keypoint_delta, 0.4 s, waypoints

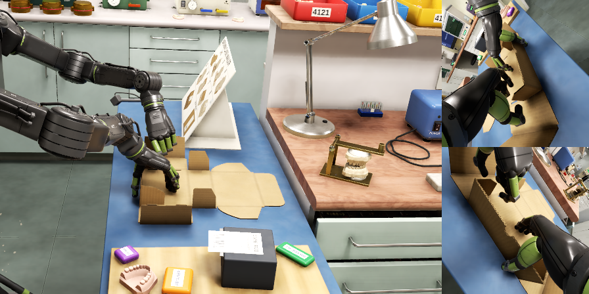R -128 760 1308, 1 100 -4, 85 1 52, 85, tips 15 -3 124, 21 97 125, 4 96 125, -13 98 122, -28 98 105. L -122 736 1451, 20 98 5, -24 0 97, 29, tips 16 -16 107, 16 -77 108, 7 -44 74, -10 -41 66, -21 -39 60. Base. Camera 778, 3 43 90, 100 -8 0

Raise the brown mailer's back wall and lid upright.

R503519499483492490489507495t500503500i501501500m501509502r500500500l500500500 L525430505499500504501500496t499501500i500500500m500499500r500500500l500500500 B500500500
